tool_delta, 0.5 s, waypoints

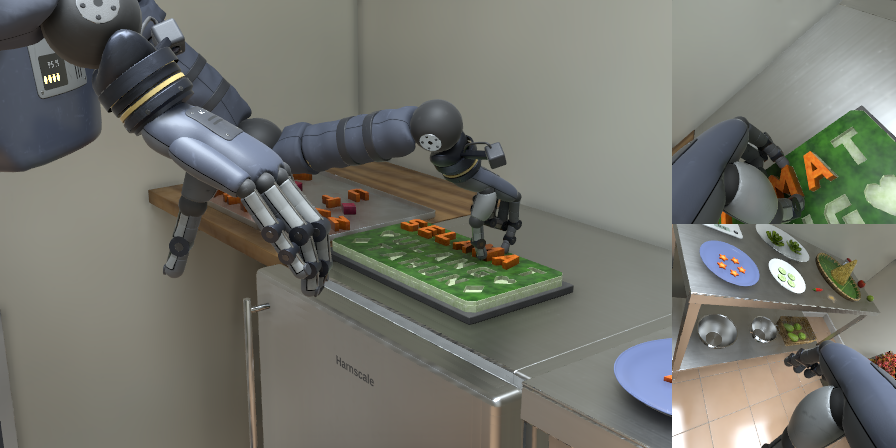R -76 259 713, 0 100 0, 98 0 -21, 96, tips 15 -12 123, 21 106 124, 4 106 125, -13 107 122, -28 104 102. L 229 466 1355, -1 100 0, -83 -1 -56, 19, tips 15 -23 124, 15 -69 125, 7 -45 63, -10 -42 56, -22 -41 51. Base. Camera 510, 0 30 95, 100 2 0

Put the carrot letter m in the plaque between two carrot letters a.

R500500500501500500500 L499499499500500499505t500504500i500496500m500500500r500500500l501501501 B500500500
